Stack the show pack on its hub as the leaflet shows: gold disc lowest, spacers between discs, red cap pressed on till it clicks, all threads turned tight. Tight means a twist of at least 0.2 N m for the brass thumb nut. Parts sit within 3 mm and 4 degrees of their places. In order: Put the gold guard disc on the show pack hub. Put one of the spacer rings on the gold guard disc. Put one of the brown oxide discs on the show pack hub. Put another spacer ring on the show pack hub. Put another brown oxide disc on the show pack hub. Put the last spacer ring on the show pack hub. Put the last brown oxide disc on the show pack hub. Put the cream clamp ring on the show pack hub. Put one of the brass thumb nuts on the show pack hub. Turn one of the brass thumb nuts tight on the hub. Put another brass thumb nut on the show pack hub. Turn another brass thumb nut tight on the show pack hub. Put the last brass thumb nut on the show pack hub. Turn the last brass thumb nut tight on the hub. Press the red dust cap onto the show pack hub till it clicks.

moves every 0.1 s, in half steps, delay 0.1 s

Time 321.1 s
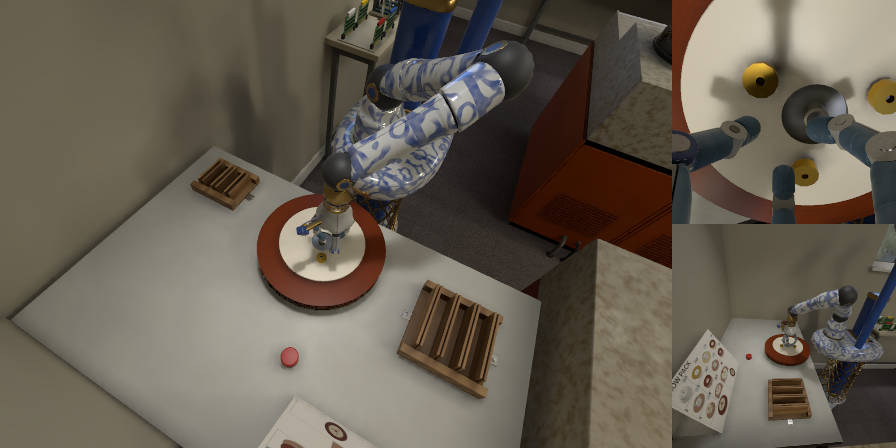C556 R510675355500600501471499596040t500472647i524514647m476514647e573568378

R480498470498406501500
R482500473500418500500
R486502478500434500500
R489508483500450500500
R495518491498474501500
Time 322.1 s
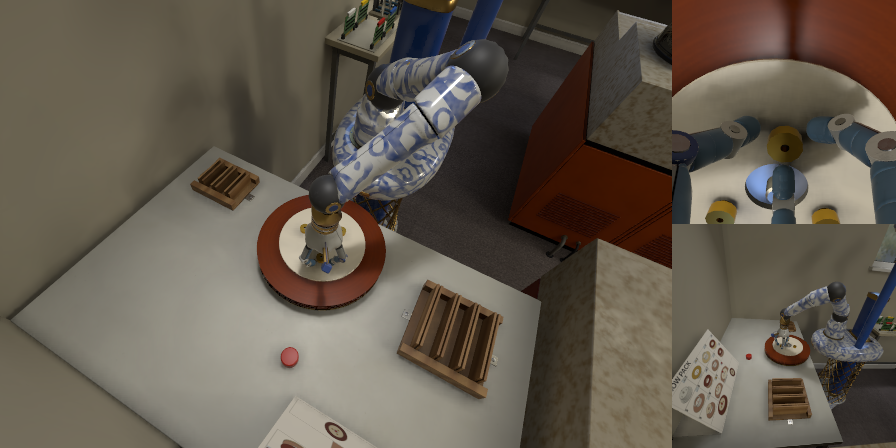C556 R505681347500600500410500543040t500472647i524514647m476514647e563568374

hold
Rt500507500i495497500m505497500
R500500500t500512500i490494500m510495500
Rt500505500i497498500m504498500
Rt500508497i490494496m510494496
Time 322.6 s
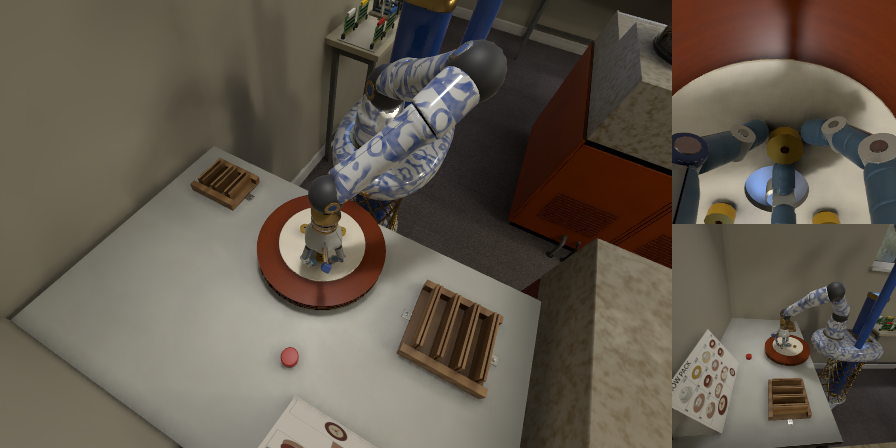C556 R505681347500600500410500543025t500480647i518510647m482510647e563568374

R500500500500502500500t500515492i481489489m519489489
R500500500500504500500t500518491i478487487m522488487e509506498
R500498500500512500500
R500498500500524500500i479488487m520488488
R500498500500530500500i478488487
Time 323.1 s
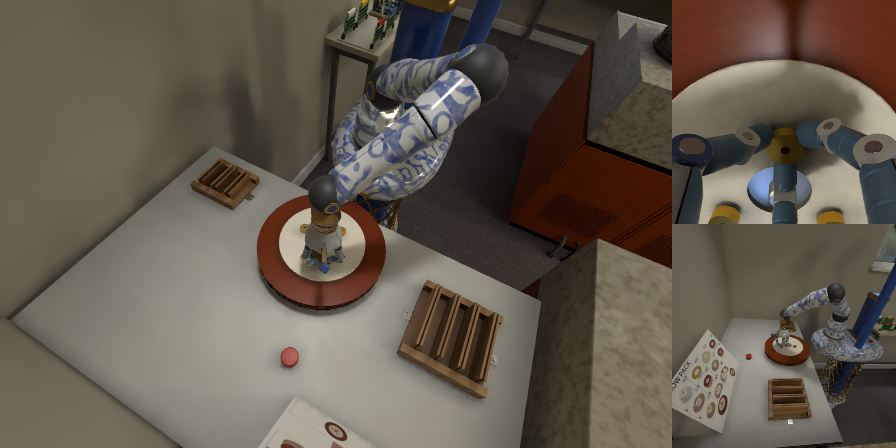C556 R506682347500600500414500552020t500482646i517508646m485510645e564569374

R500498500500530500500t500517491i476489486m520486487
R500498500500530500500t500520489i472488483m522483484
R500498500500528500500t500522488i469488480m523480482
R499498498500518500500t500523487i467488479m524478481
Ri466490479m523477481
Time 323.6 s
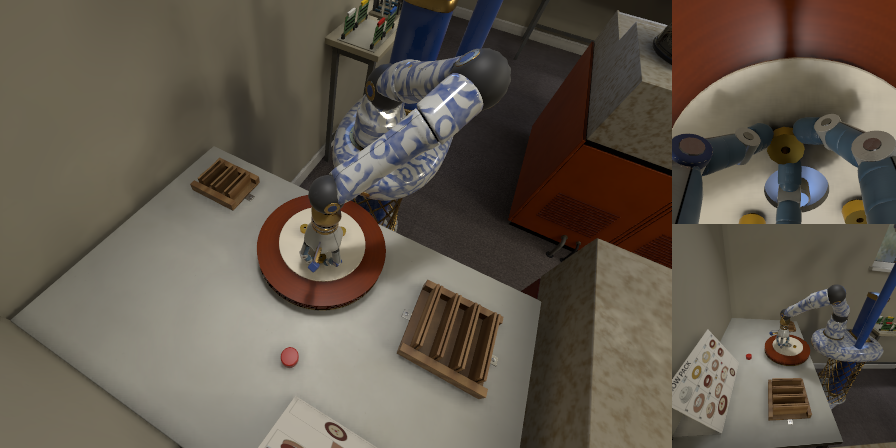C556 R505682347500600500429500570020t500483646i518505645m487513645e565571373

Rm523476480
Ri468492480m523475479
R501498502500502500500
R501498502500512500500
R501498502500522500500i467493480m523474479
R501498502500518500500
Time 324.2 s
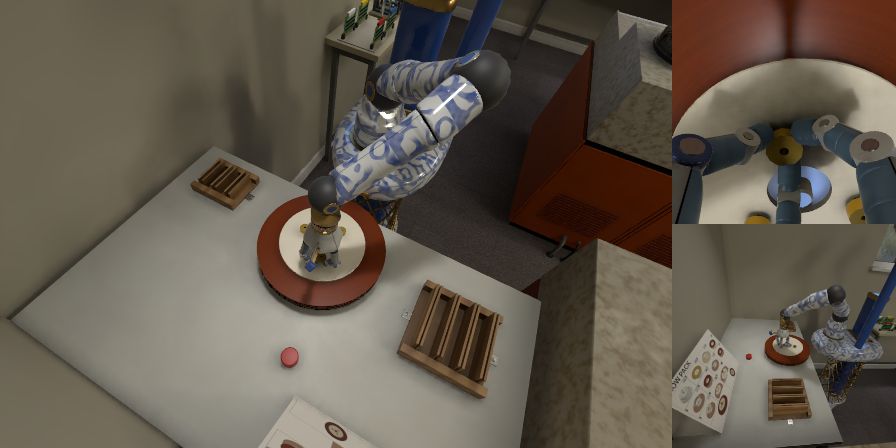C556 R505682347500600500435500576020t500483646i517505645m487513646e566571373

Ri466495479m522473479
hold
Rt501522487i465496478
R500498503500504500500
R500498503500514500500t501522487i464497478m526478478
R500498503500522500500e510510497
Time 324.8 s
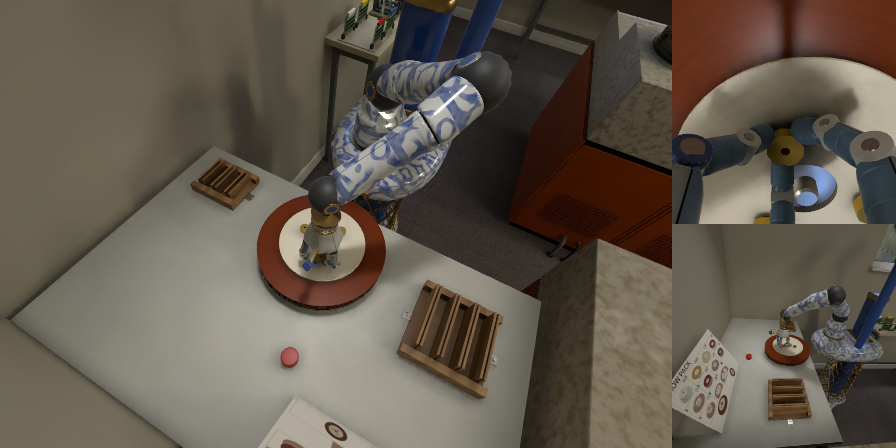C556 R506682346500600500438500579019t500483645i518505645m484508646e566571373

R500498503500518500500
hold
hold
R501500502500500500500t501517491i475490485m520482485
R501498502500496500500t500506497i490497496m507493496
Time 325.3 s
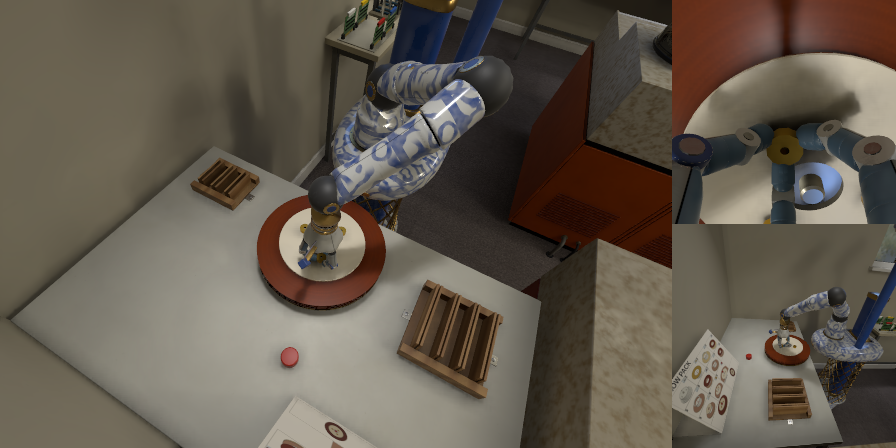C556 R505682347500600500445500584020t500483645i515510646m484508646e567573372

R500498503500494500500t500499500i500499500m499500500
R500496500500494500500t500499500i501501500m499501500
R500492500500494500500t500499500i501501500m498501500
R500486500500496500500t500499500i501502500m498501500
R500480500500498500500t500495500i504503500m495503500
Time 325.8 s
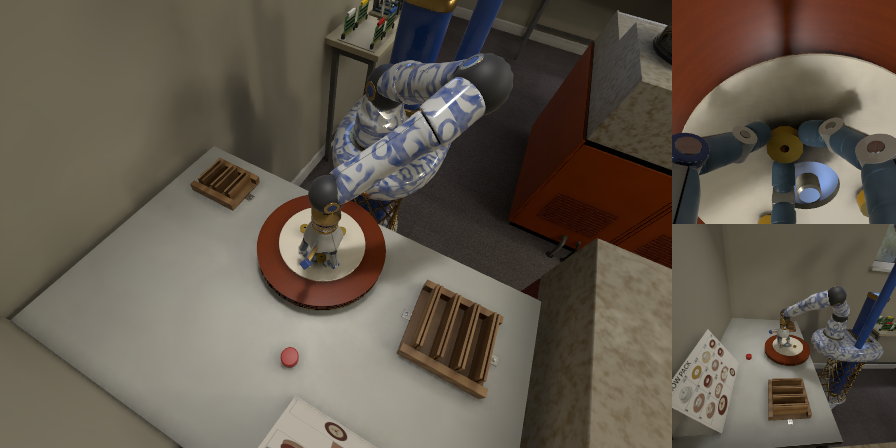C556 R505680347500600500440500580025t500480646i518511647m482510646e567571373

R500478500t500489500i508505500m492505500
R498480501t500491500i507504500
R498484501i505502500m495503500
hold
hold
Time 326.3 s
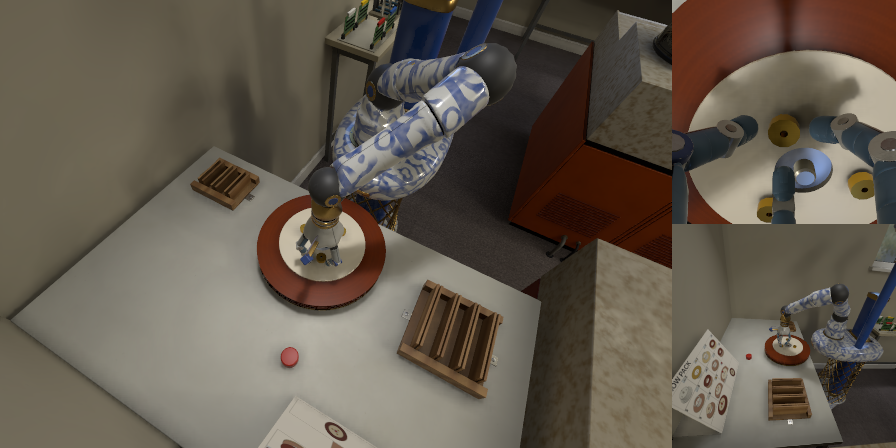C556 R505676347500600500440500580044t500470646i526515647m474515646e568569375

hold
hold
R499496493500496500500t500496500i503502500m497502500
R496492485503494500500t500493500i506504500m494504500
R491488471503488500500
R487486456503482500500i504502500
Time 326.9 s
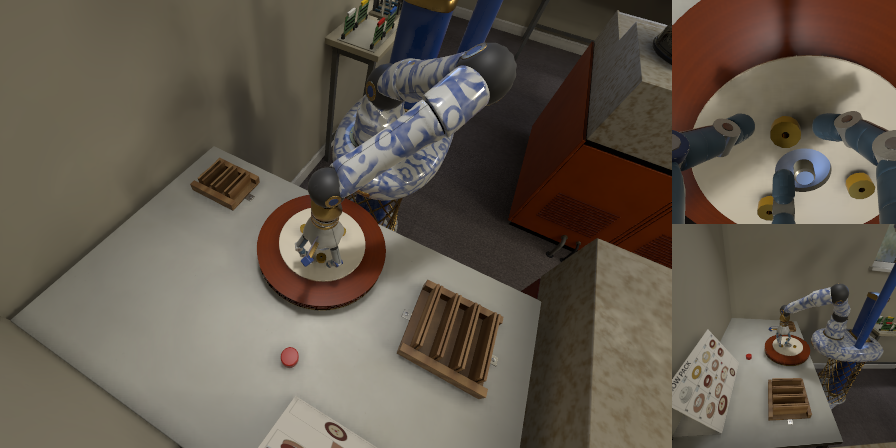C556 R505674345500600501437499578054t500465646i530518647m470517646e567570374

R480484439504474499500
R477486423506466498500e469532469
R474492410504458499500e459542464
R470502402502454499500e451548463
R470510400500454497500
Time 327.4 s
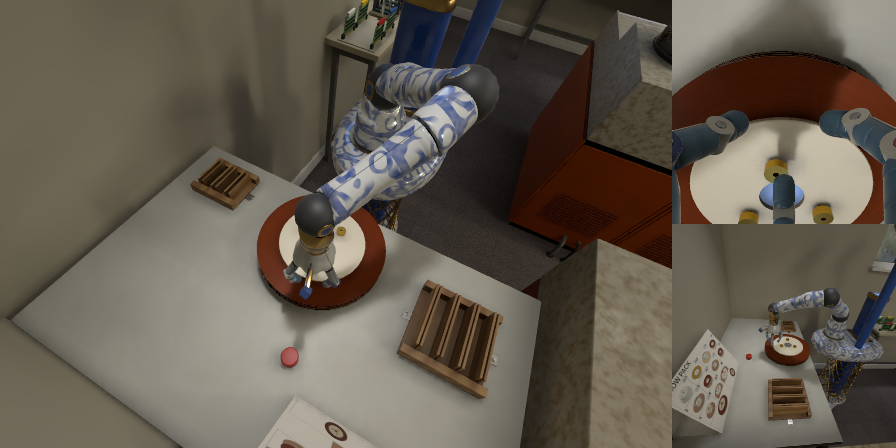C556 R499671325500600506417496555059t500463646i533519647m467519646e557579366

R472514401497458497500
R472516398496462498500
R473518400493468498500
R474520407490476498500
R477522417489482499500
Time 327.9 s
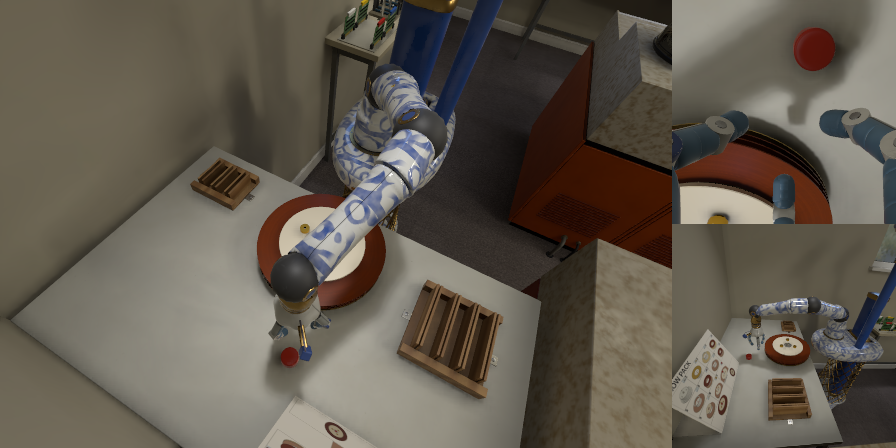C556 R492676299500600506403499524059t500463646i533519647m467519646e537596358

R486530443490490501500
R493538467492496499500
R497532484
R498522494
hold
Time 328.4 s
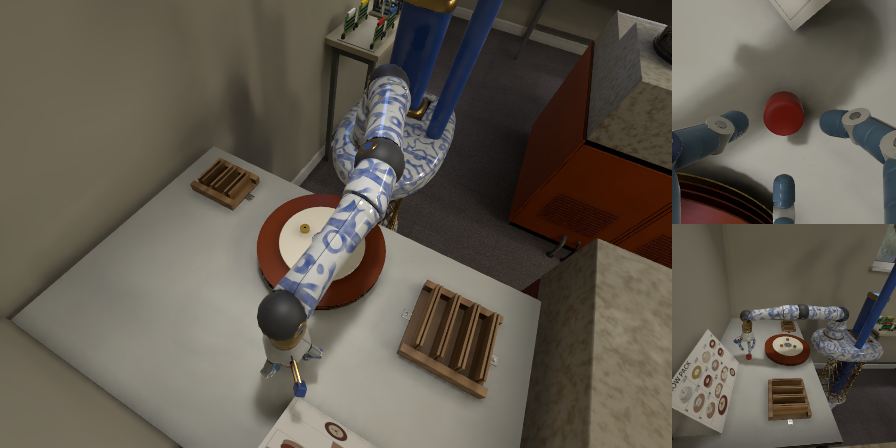C556 R489684288500600501401500517059t500463646i533519647m467519646e529607357

R500502500
hold
R500500500
Rt500502500i497499500m502499500
R500506503i496498499m504498500
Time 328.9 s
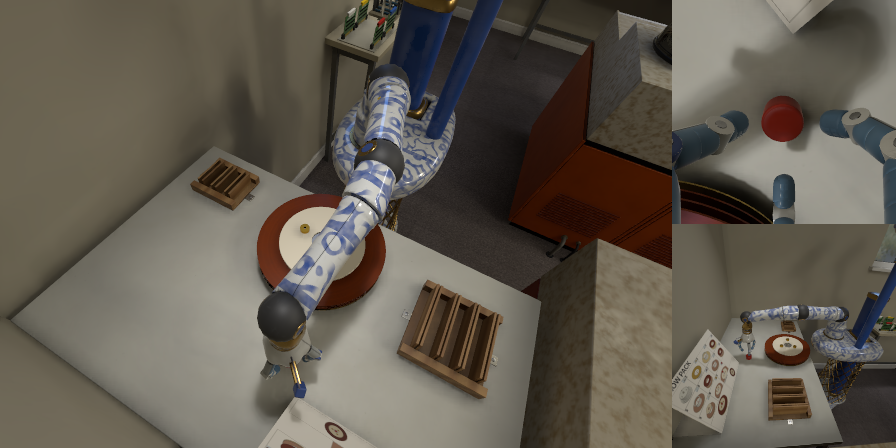C556 R489685288500600500401500517058t500463646i532519647m468519646e529607357

R501514504t500510498i486492496m513492497
R501528507t500501500i498499500m501499500
R501540507t500508498i491495497m509495497
R500542506t500497502i506503502m495503502
R500540503t500497501
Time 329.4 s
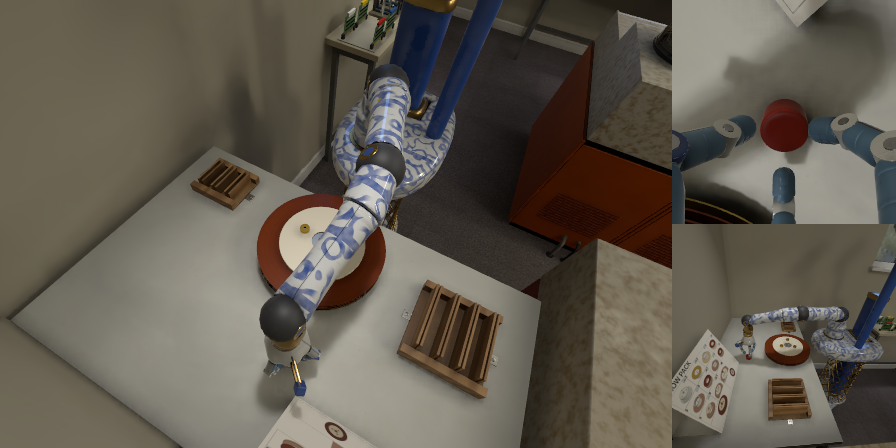C556 R489693289500600500402500517040t500470645i523514645m476514645e530610357

R500530503
R500520500
R500510500
hold
hold
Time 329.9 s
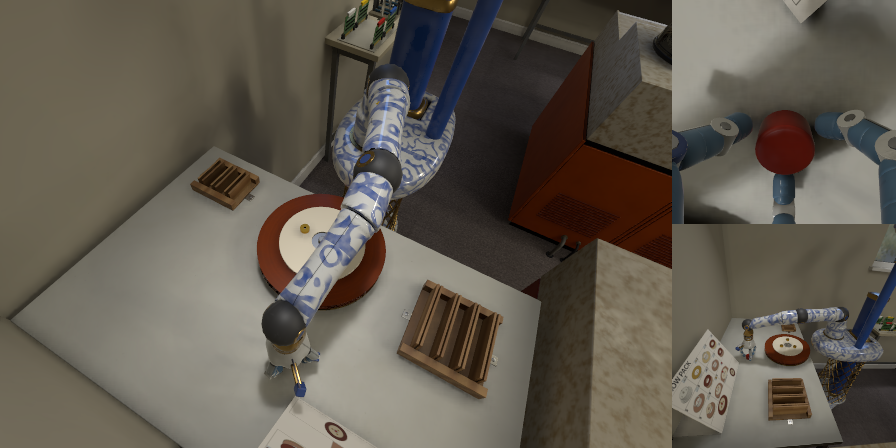C556 R489698290500600500402500517052t500466646i530517647m471517647e529612357

hold
Rt500505500i495497500m505497500
Rt500511500i490494500m510495500
Rt500503499i495497498m505497498
Rt500511496i485491494m516491493
Rt500520491i475486486m525486486
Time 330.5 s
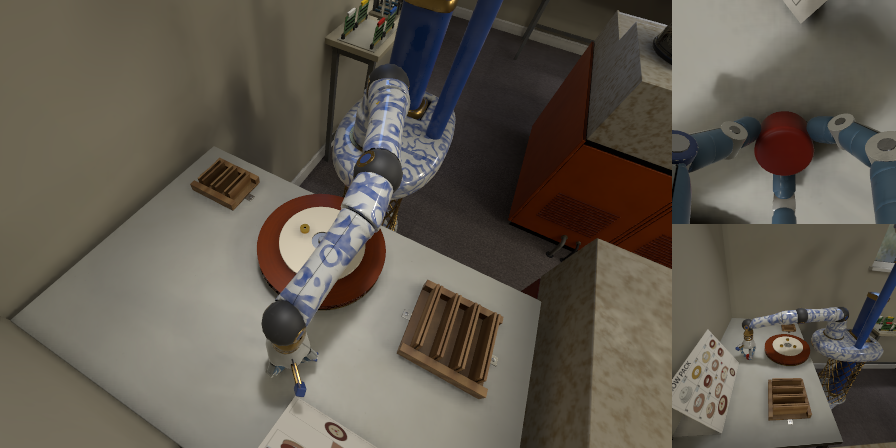C556 R489698290500600500402500517037t500472645i523513645m478513645e529612357

Rt500525488i470483482m529483482
Rt500523489m528484483
Ri472483483
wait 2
R500490500e510502499
R501480502e510490499
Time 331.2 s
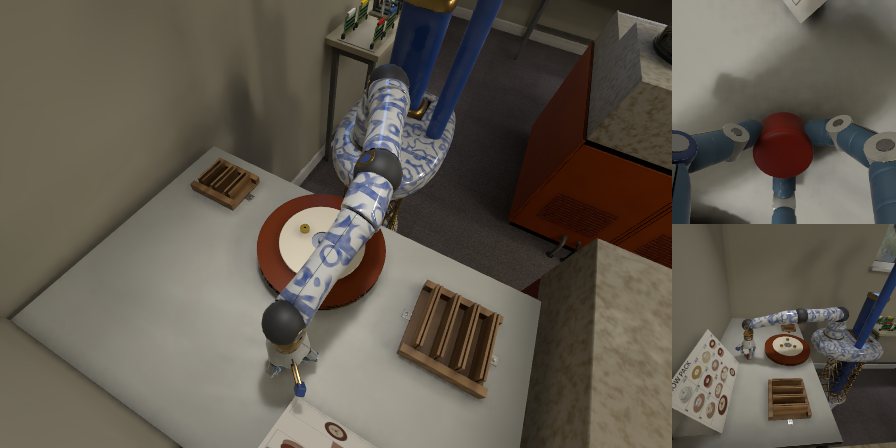C556 R489697290500600500402500517033t500475645i521512645m479512645e530612357

R503462503498502501500e516470500
R501446510498506501500
R506434532501510502500
R514432557501514502500
R521440581501516502500
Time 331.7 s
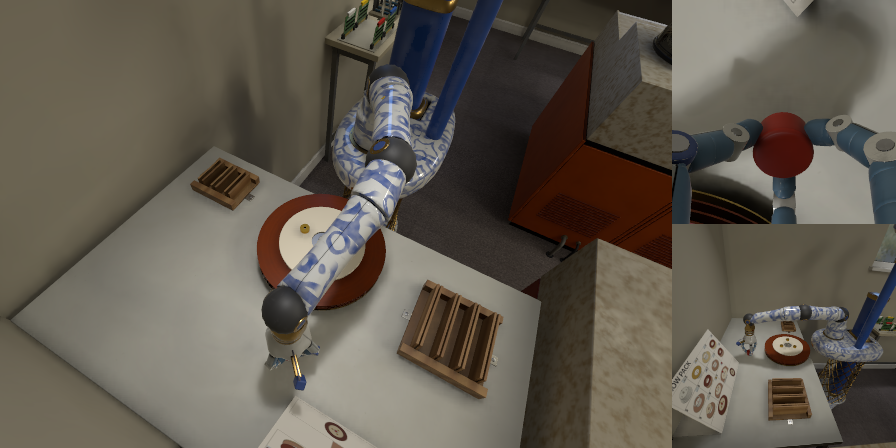C556 R490685294499600499403499522033t500475645i521512645m479512645e540597358

R526452599503516500500e574412526
R526462606504516499500e568424531
R526466606504516499500
R526470609504514499500
R526472609504514499500
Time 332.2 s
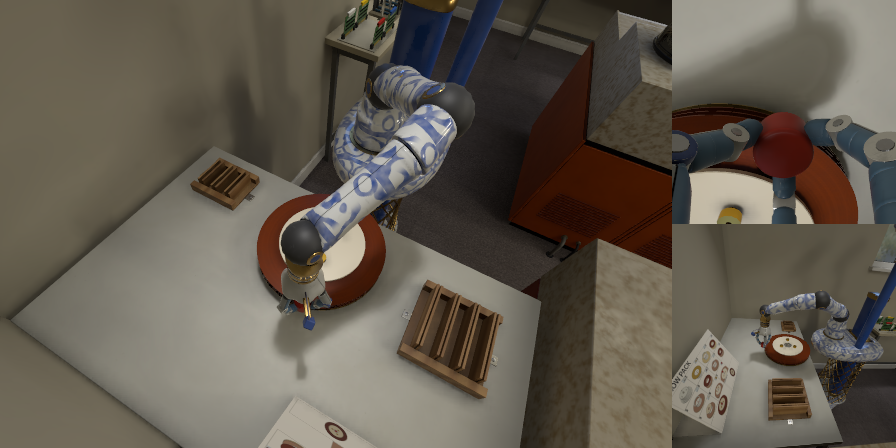C556 R497673320499600499407500537033t500475645i521512645m479512645e556575368

R527476610504514499500i473482483m527484484e541442549
R527478610503514500500e538446552
R526482606503514500500e531450552
R523486598502512499500e521454550
R518492584502510499500
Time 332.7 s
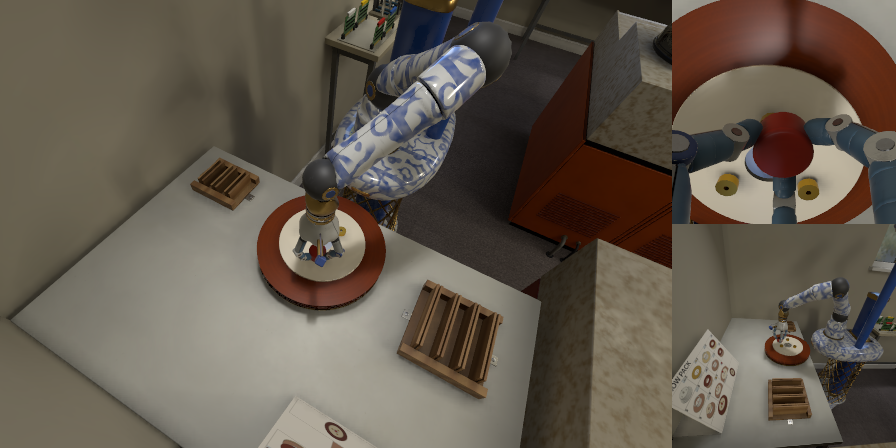C556 R504667349499600499412500548033t500475645i522512645m480512645e565559383

R514498564504508499500
R509508539
R503514519503502500500
R501510507
Rt500523489m526483484
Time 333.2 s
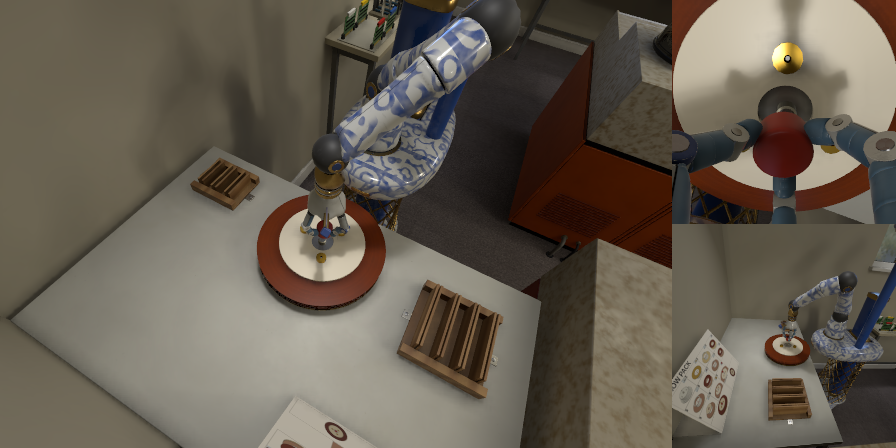C556 R506668361500600500415500552033t500475645i522512645m480512645e566556386

hold
hold
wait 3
R499500498
hold
R500500500
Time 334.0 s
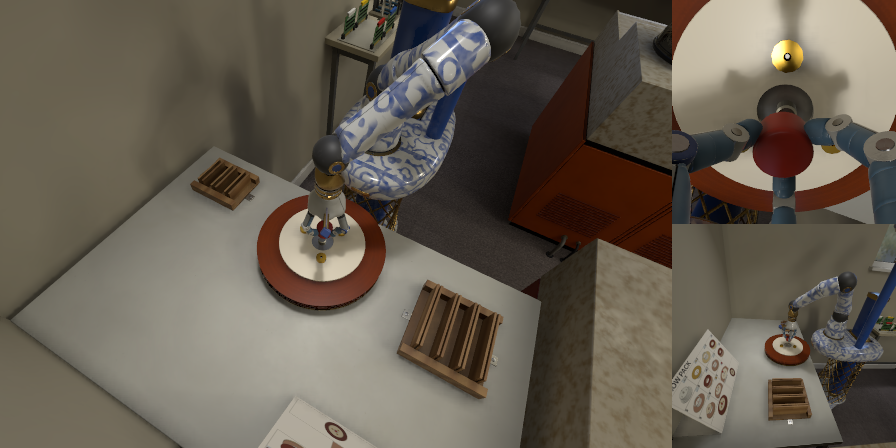C556 R506669361500600500415500552033t500475645i522512645m480512645e566556386

hold
hold
R498506501
R498516501
R497526503
R497534503
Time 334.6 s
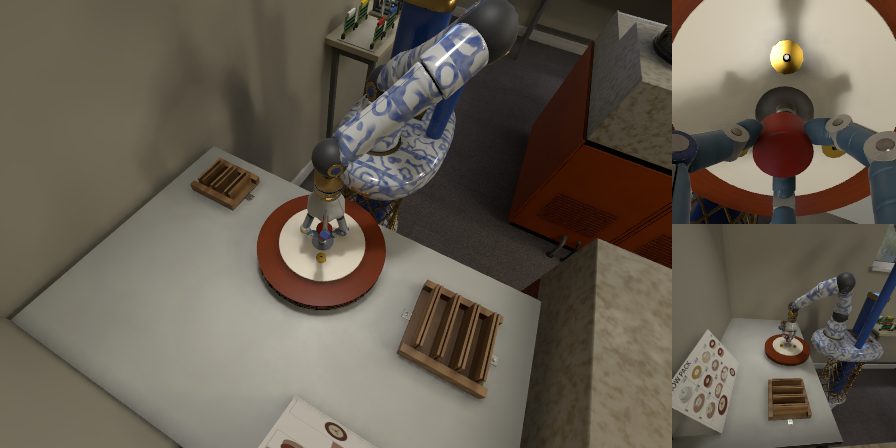C556 R506672361500600501415500552033t500475645i522512645m480512645e564557384

R497532503
R500524503
R500516503
R498514501
R500514500
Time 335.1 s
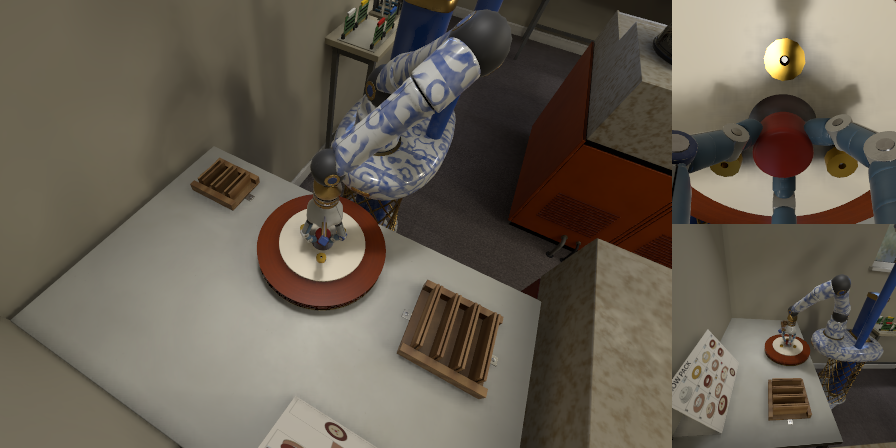C556 R506679362500600500415500552033t500475645i522512645m480512645e562560380

R500514500i473481483m525483484
R500514500
R500512500
R500510500
R500510500
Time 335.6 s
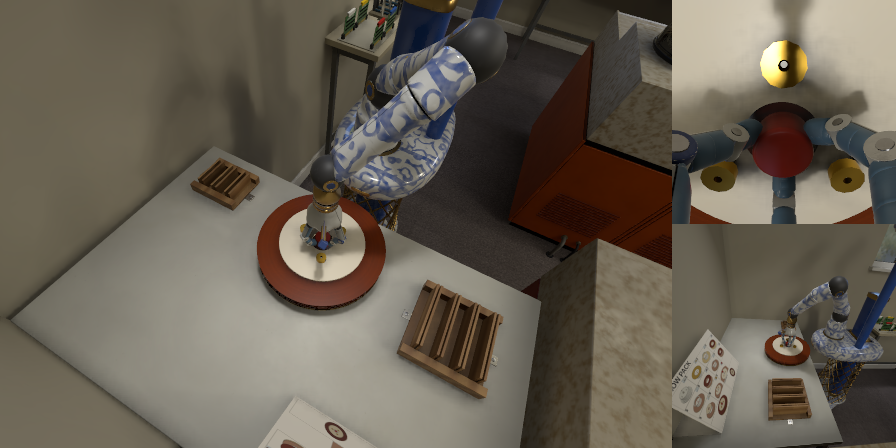C556 R506682362500600500415500552033t500475645i522512645m480512645e561562378

R500512500
R500514500
R501516502i472485483m528484483e499512490
R501518502e499512490
Re498512491
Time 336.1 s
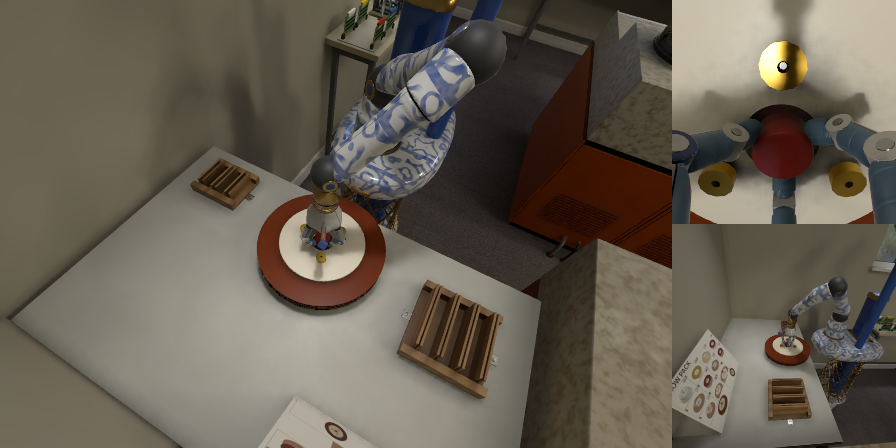C556 R506683361500600500415500552033t500475645i521512644m480512644e561562378

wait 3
R500514500
R500510500
R498506501500500500500
R500502503
R500500503
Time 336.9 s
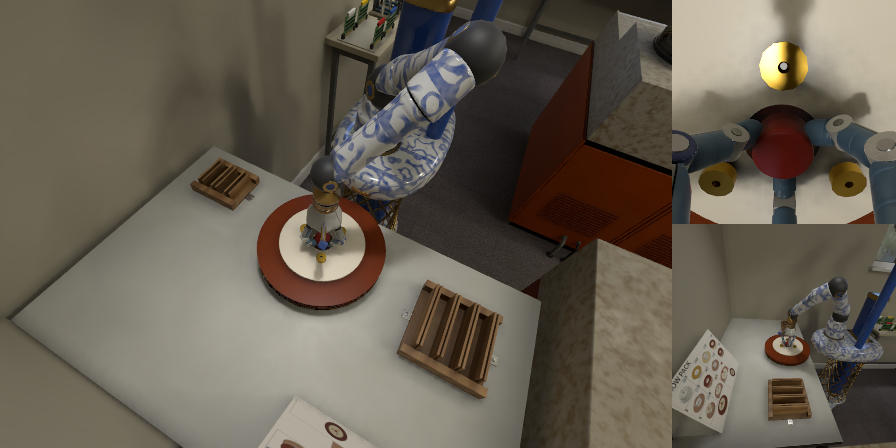C556 R506682361500600500415500552033t500475645i521512645m480512645e561562378

R500498500
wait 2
Rt500517493i478487488m521487488
R498500501t500506498i492495497m508495497
Rt500499500i500500501m500500501
R501502502i501501500m499501500
R501500502t500499500i501501500m499501500
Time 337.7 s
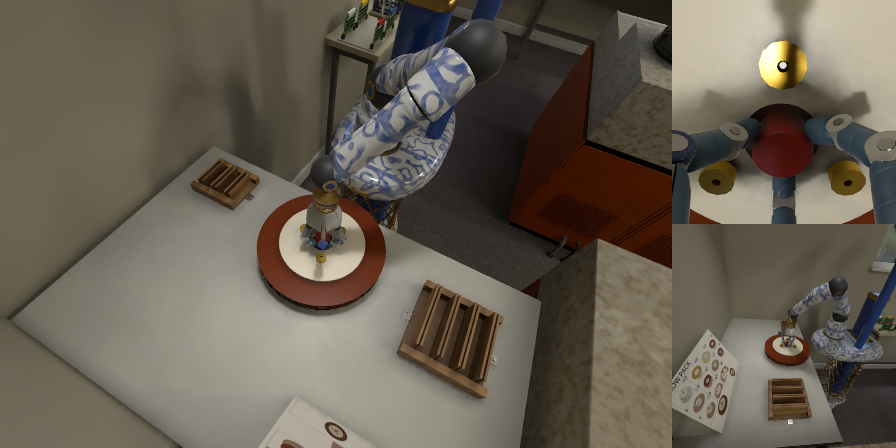C556 R506682362500600500415500552037t500472645i523513646m479513646e561562378

R500494500t500499499i501501499m498501499
R500486500t500494500i505503500m493504500
R500480500t500486501i512507501m486508501
R500468500t500483501i515509501m484509501
R500460500t500490501i510507501m489506501
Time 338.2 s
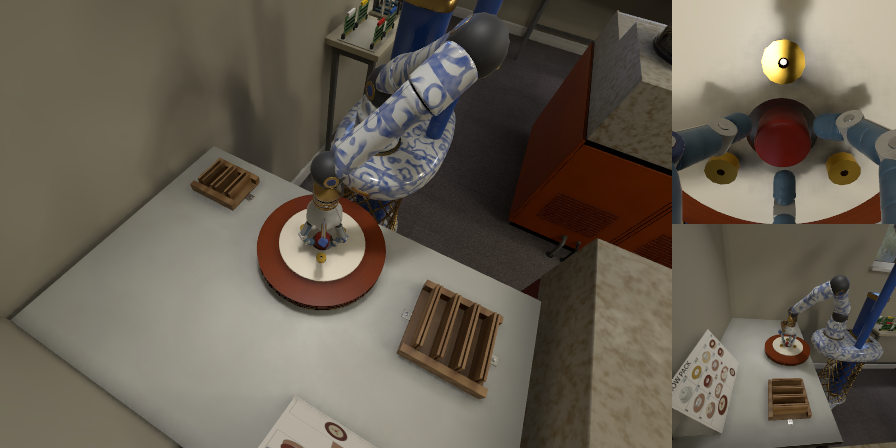C556 R506678362500600500415500552063t500459646i534519646m466520646e562560381

R500464500i505503500
R500476500
R500488500
Re506504498
hold
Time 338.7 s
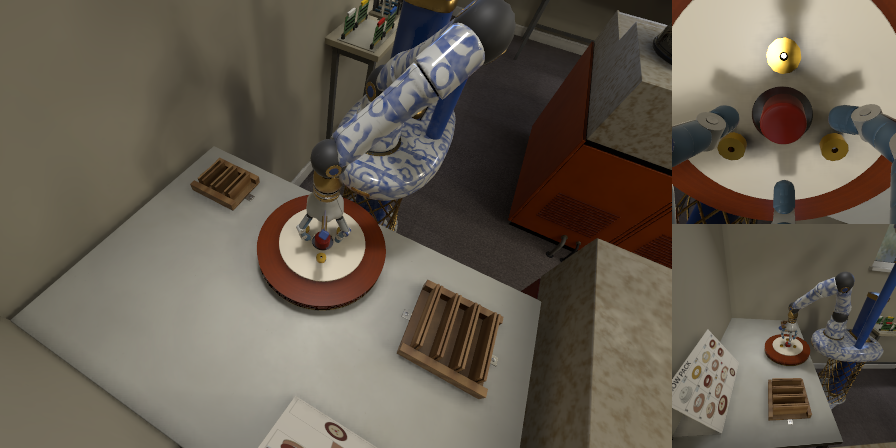C556 R506672362500600500415500552073t500455647i539522646m461523647e564557385

hold
R498498501499502498500
R499494498496506495500
R497488497491514492500
R496484493487520488500
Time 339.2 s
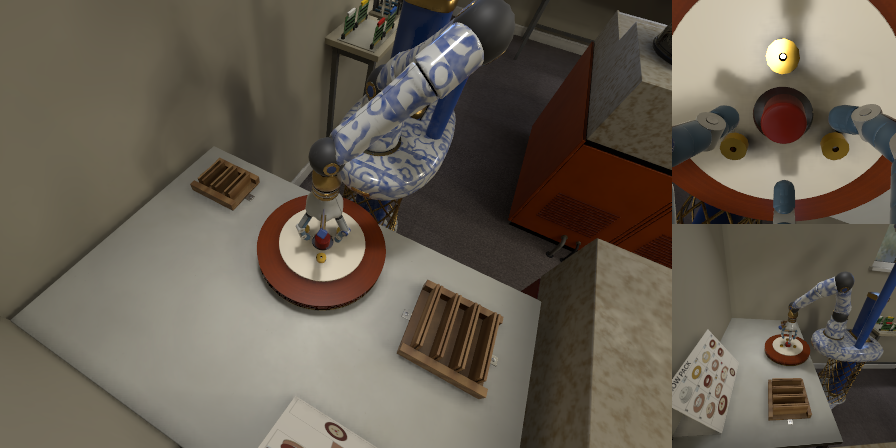C556 R506671361503600496418504557073t500455647i539522646m461523647e562556385

R492482481481528484500
R486482462479536481500
R478488440476544478500
R471494419474548475500e451518470
R467504408474550472500
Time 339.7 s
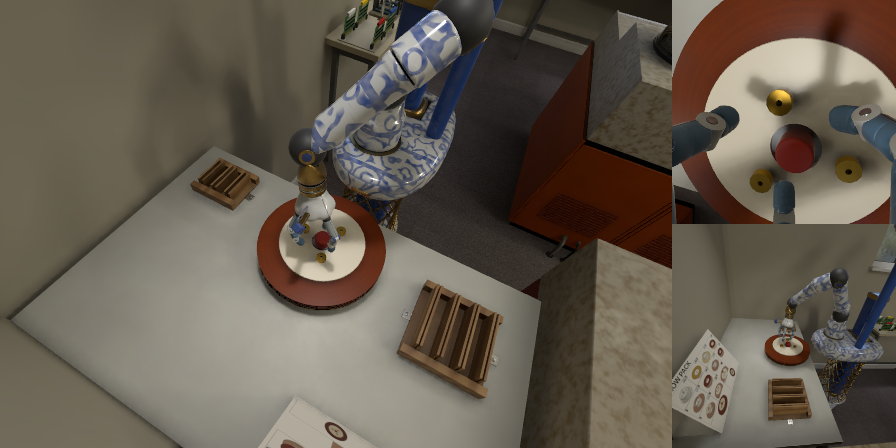C556 R502667348516595474445530578073t500455647i539522646m461523647e551555383

R467510402476548471500
R469516401476548471500
R470520402476550471500e453544463
R472522401476554465500e453550463
R474524401478554461500e453550466
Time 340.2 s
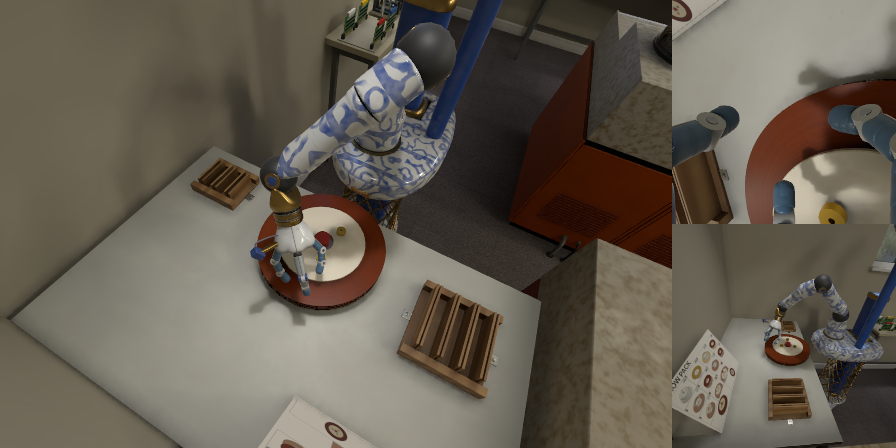C556 R494671321523582447496555583073t500455647i539522646m461523647e538566373

R474526401478558456500e451550470
R476526400480562449500e450552474
R477522402485564439500e449554480
R477518402488566429500e449554483
R478510403491564421500e448550488
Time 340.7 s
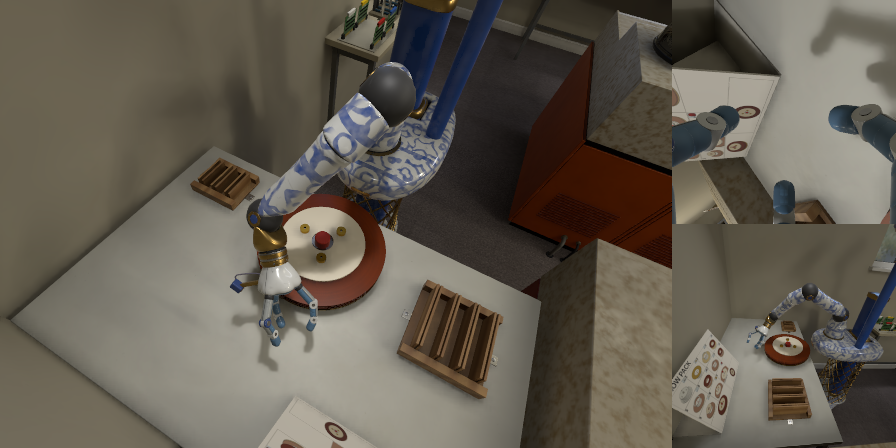C556 R488677294523561424566548558073t500455647i539522646m461523647e525580366

R479502410493560417500e448546494
R478494421495552420500e450540500
R479488431498546423500e457536502
R481484446499536433500e464528504
R484486459499528449500e471522503
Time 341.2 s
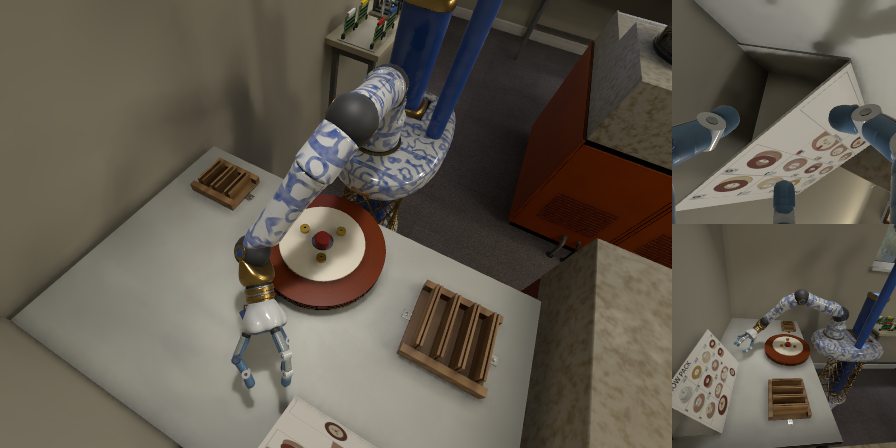C556 R482675273523543413597487519073t500455647i539522646m461523647e512591366

R488490473500518466500e486514502
R494494484500510479500
R499496493499504490500
hold
R500500500
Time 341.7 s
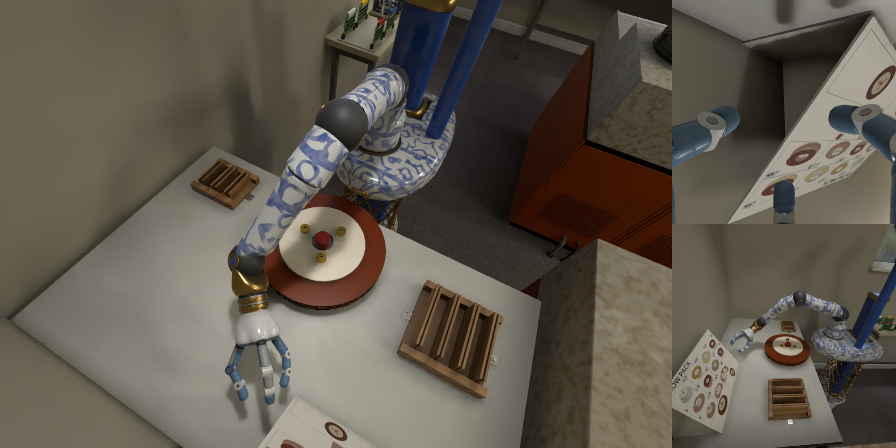C556 R480673269523539411595469510073t500455647i539522646m461523647e510593366

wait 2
Rt500507503i496498503m504498503
Rt500531504i493499507m510493507
Rt500552497i481493508m516490508
Rt500564483i479492506m520487505
Rt500546482i481492502
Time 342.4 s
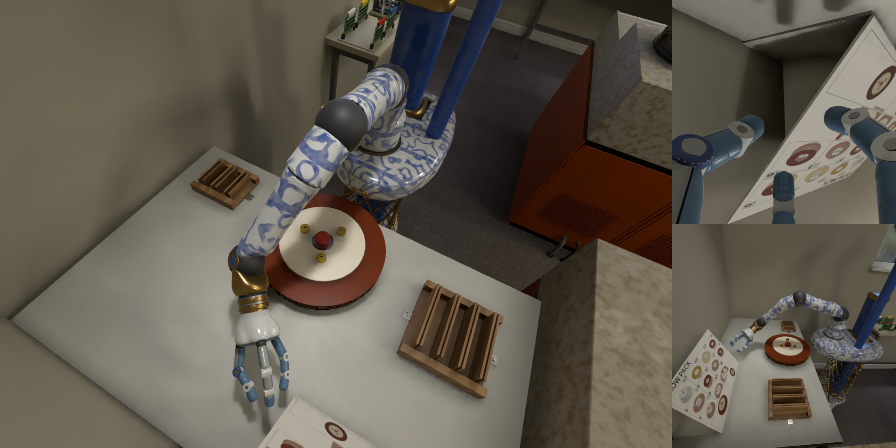C556 R480673269523539411595470510033t500495649i529520655m471516655e510593366

Rm510494500
Ri497499500m503499500
Rt500500499i498498497m502499497
Rt500491506i496495485m509496485
Rt500480511i495493467m505498467
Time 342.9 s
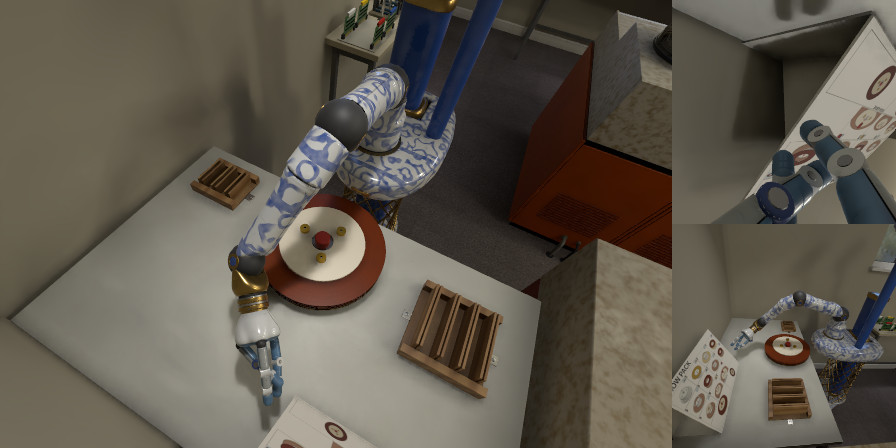C556 R480673269523539411595470511027t500529633i514512654m485508653e510593366

Rt500473513i503498459m497503460
Ri508503469m491505470
Rt500483508
Rt500493502i503503497m497503497
Rt500497500i501501498m499501497
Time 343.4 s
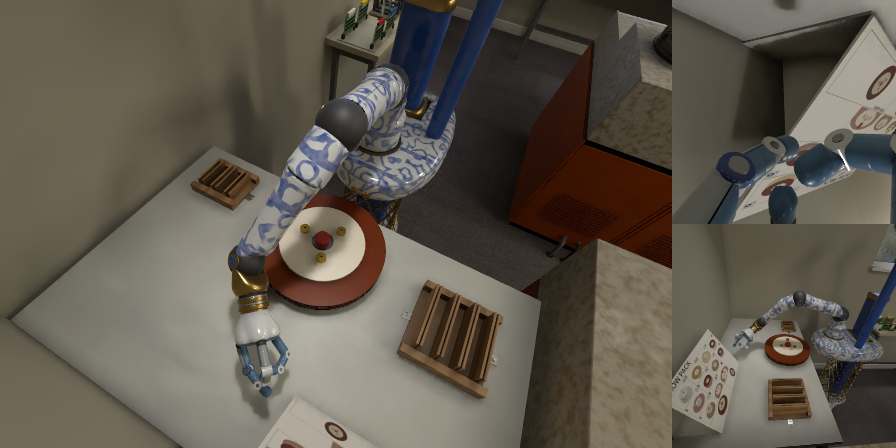C556 R480673269523539411595470511009t500502646i516509610m484509610e510593366

R502500499
R502502493
R500508484
R500514472
R499518462
